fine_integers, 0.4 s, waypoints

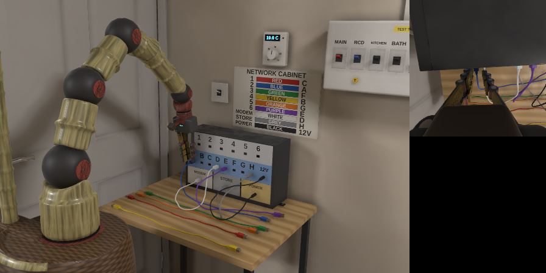R 702 30 150, 18 -2 -98, -10 -100 1, 23. Camera -710 -880 678, 83 49 -25, 51 -86 1
70248,2974,15045,31093,-1534,2798,2273

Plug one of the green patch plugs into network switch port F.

66380,-2136,17836,30579,-4666,2781,2272
